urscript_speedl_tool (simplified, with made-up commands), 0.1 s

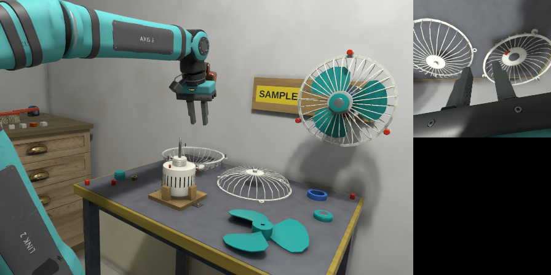R -16 120 854, 14 95 28, -92 3 38, 30. Camera 1185, 1 20 98, 100 -6 0

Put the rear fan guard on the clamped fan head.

speedl(in_tool([-0.055, 0.199, 0.114, -0.01, -0.33, -0.42]), a=5)
rq_move(186)
